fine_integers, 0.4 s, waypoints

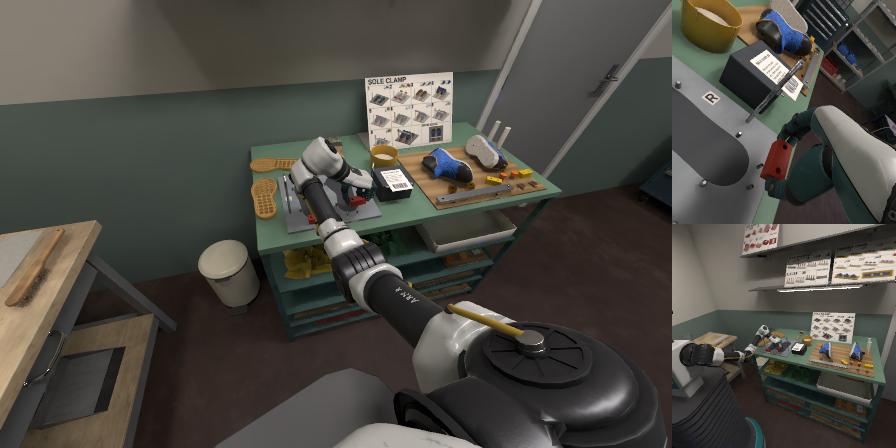R 561 -411 82, -1 -8 -100, -19 -98 9, 47, tips 15 16 124, 23 77 125, 6 77 125, -10 43 56, -22 41 51. Base. Head -30 45. Camera 80 -44 601, 59 -35 -73, -50 -87 2
56070,-41110,8178,30420,-2925,-95,4670,1487,1566,12431,2332,7729,12513,636,7744,12507,-992,4278,5575,-2181,4143,5068,0,0,0,-5242,7845

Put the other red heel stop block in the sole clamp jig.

56358,-39864,6286,30272,-3986,-37,3229,1625,3790,12015,2240,6623,12329,603,6615,12220,-1005,4304,5564,-2142,4144,5060,-3,-4,3,-5223,7844
